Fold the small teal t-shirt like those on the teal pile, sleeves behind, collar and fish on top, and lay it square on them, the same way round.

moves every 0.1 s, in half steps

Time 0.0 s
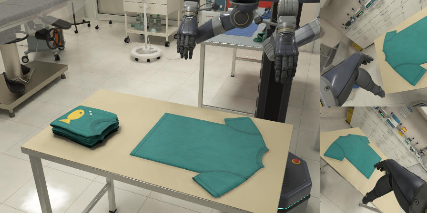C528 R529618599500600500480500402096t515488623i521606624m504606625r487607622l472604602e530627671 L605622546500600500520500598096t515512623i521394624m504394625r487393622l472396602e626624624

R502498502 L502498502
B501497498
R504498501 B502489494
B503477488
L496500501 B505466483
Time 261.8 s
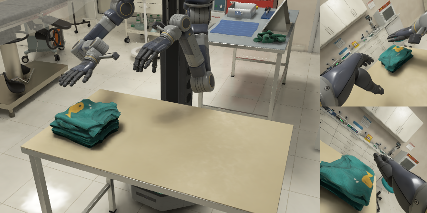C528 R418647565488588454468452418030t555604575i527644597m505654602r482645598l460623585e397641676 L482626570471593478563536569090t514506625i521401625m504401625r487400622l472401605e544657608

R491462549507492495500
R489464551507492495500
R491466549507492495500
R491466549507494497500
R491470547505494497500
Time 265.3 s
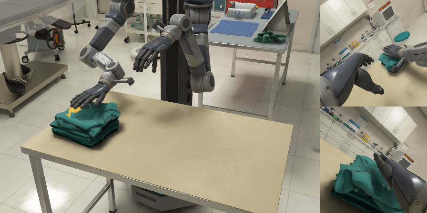C528 R430667547478583449462444426030t555604575i527644597m505654602r482645598l460623585e411645661 L483626570472593478563536569090t514506625i521401625m504401625r487400622l472401605e544657607

R502524498498502502500e505500497
R500520502
R498518502
R500518502
R502516502
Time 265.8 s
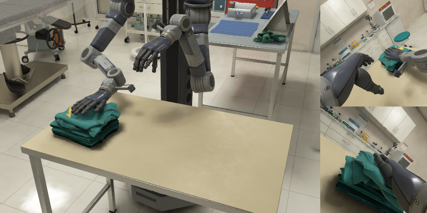C528 R430673546477582448462443427030t555604575i527644597m505654602r482645598l460623585e412646661 L482626570471593478563536569090t514506625i521401625m504401625r487400622l472401605e544657608

R502514502
R500512502
R500510502
R500508502
R502504502
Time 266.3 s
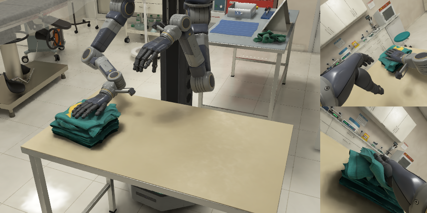C528 R430676546477582448462443427030t555604575i527644597m505654602r482645598l460623585e413647661 L483626570471593478563536569090t514506625i521401625m504401625r487400622l472401605e544657608

R502502502t501500500
R502502502
R500502502
hold
R500500502
Rt499501499
hold
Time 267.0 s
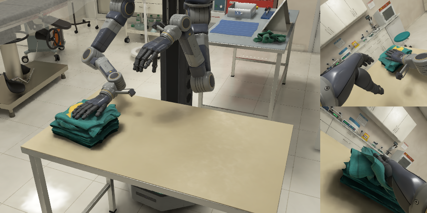C528 R430677546477582448462443427030t556604574i527644597m505654602r482645598l460623585e413647662 L483626570471593478563536569090t514506625i521401625m504401625r487400622l472401605e544657608

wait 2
Rt501500500
hold
Rt501499501
Rt497501501
hold
R500500502t498500500
R500502502t497501500
Rt495501500
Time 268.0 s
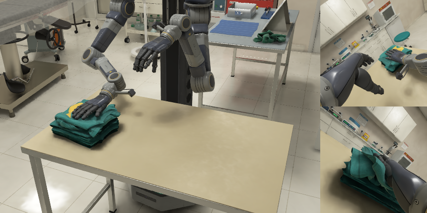C528 R430678546477582448462443427030t555604574i527644597m505654602r482645598l460623585e413647662 L483626570471593478563536569090t514506625i521401625m504401625r487400622l472401605e544657608

Rt499500500
R502502500t501499500
Rt505498500
R500500502
Rt503499500
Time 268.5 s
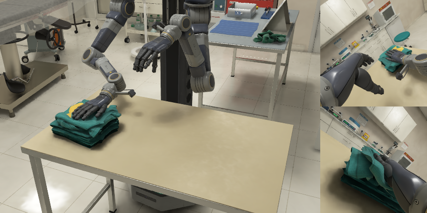C528 R430678546477582448462443427031t556603574i527644597m505654602r482645598l460623585e413647662 L483626570471593478563536569090t514506625i521401625m504401625r487400622l472401605e544657608

R498500500
R497502497
R497502497
R497500497
R495498497
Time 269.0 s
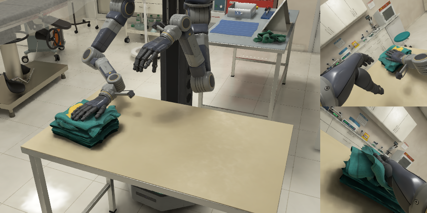C528 R429678545477582448462443427031t557603574i527644597m505654602r482645598l460623585e413647661 L483625570471593478563536569090t514506625i521401625m504401625r487400622l472401605e544657608

R495500497t500501500
R495502497
R495500495t499501500
R495500497
R497500497
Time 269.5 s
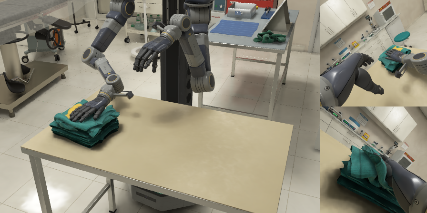C528 R428679544477582448462443427030t556604574i527644597m505654602r482645598l460623585e413646660 L483625570471593478563536569090t514506625i521401625m504401625r487400622l472401605e544657608

R496500499t501500500
R496500499t500500501
hold
Rt501500500
Rt499501500
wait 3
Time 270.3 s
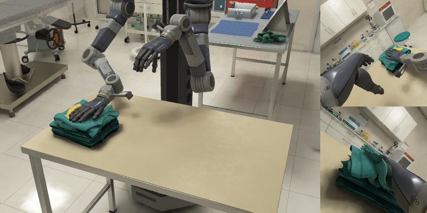C528 R427679543477582448462443427030t556604574i527644597m505654602r482645598l461623585e413646660 L483625570471593478563536569090t514506625i521401625m504401625r487400622l472401605e544657608

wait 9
Rt501500500
hold
hold
Rt501500500
hold
Rt502499500
Rt498501500
hold
Rt499500500
Rt501499500
Rt501500500
hold
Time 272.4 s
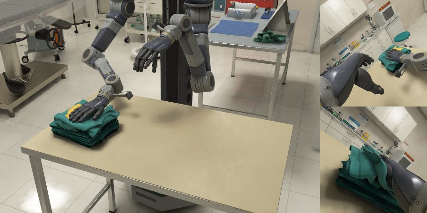C528 R427679543477582448462443427031t556603574i527644597m505654602r482645598l461623585e413646660 L483625570471593478563536569090t514506625i521401625m504401625r487400622l472401605e544657608

Rt499500500
hold
Rt499500500
hold
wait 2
R500496502
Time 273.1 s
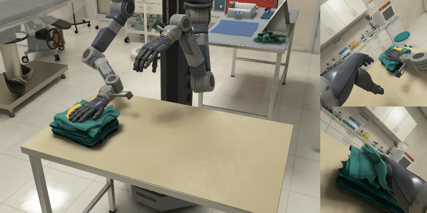C528 R427679543477582448462443427030t555604574i527644597m505654602r482645598l461623585e413646660 L483625570471593478563536569090t514506625i521401625m504401625r487400622l472401605e544657608

R500492502
R500488502
R500484502
R500482502
R502480502
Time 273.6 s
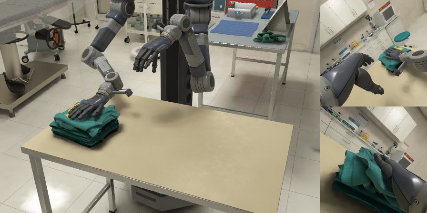C528 R427675543477582448462443427030t555604574i527644597m505654602r482645598l461623585e413646660 L482626570471593478563536569090t514506625i521401625m504401625r487400622l472401605e544657608

R502478502
R502474500
R500472500
R500470502
R498466508502498498500
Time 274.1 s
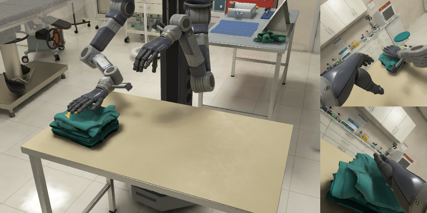C528 R427668543477582448462443427030t555604574i527644597m505654602r482645598l461623585e412644659 L483626570471593478563536569090t514506625i521401625m504401625r487400622l472401605e544657608

R497462514502496498500e479486501
R496458520502496498500
R494458525503496497500
R491458531503496497500
R491458533504496499500
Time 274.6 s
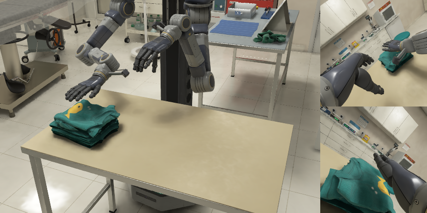C528 R426657550481584450464446424030t555604574i527644597m505654602r482645598l461623585e406642663 L482626570471593478563536569090t514506625i521401625m504401625r487400622l472401605e544657607

R490458537505494497500
R489460539505492495500
R488460544507492495500e470484526
R487462548507492497500e467482527
R486464552507492497500
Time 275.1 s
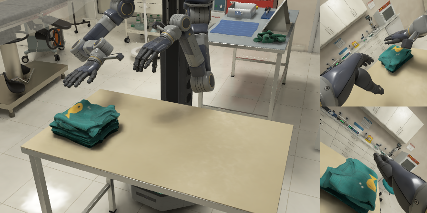C528 R423647561487588453468452418030t555604574i527644597m505654602r482645598l461623585e398639670 L482626570471593478563536569090t514506625i521401625m504401625r487400622l472401605e544657608

R483466556507494495500
R485466558507494495500
R485468558507492497500
R484470560505494497500
R484472560505494497500e478486544
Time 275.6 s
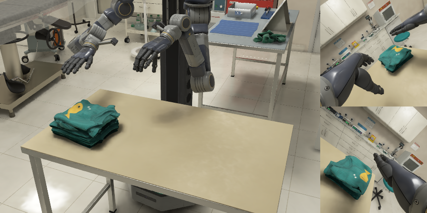C528 R419638577493590457472457414030t555604574i527644597m505654602r482645598l461623585e392638681 L482625570471593478563536569090t514506625i521401625m504401625r487400622l472401605e544657608

R485474558507494497500e478484544
R486478554505494497500e482486541
R489480551505496497500
R489482547505496497500
R491484539
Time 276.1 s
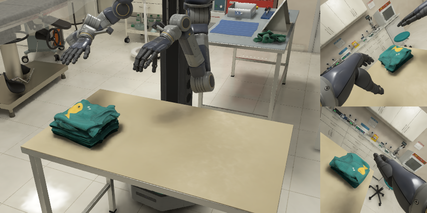C528 R415633591498592461475462411030t555604574i527644597m505654602r482645598l461623585e387634693 L482625570472593478563536569090t514506625i521401625m504401625r487400622l472401605e544657607

R491488533502498498500
R496492520
hold
hold
hold
